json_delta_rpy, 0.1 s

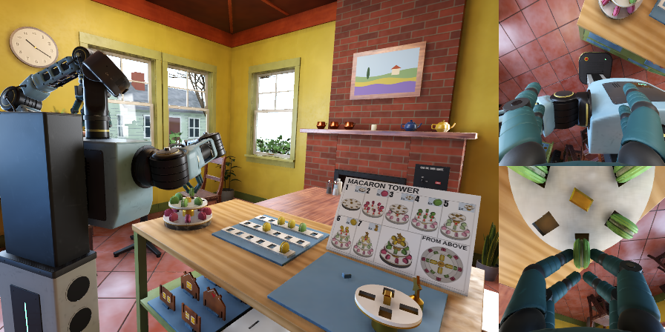R 588 20 142, 16 5 -99, -30 95 0, 18, tips 19 -17 130, 19 17 131, -19 9 128, -19 -9 128. L 179 183 453, 0 0 -100, 0 -100 0, 112, tips 19 66 131, 19 -66 131, -19 -66 131, -19 66 131. Base. Camera -514 -678 451, 93 34 -14, 35 -94 3

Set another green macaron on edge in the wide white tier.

{"right": {"position": {"x": 0.2, "y": 0.1, "z": -3.6}, "grip": 0.03}}
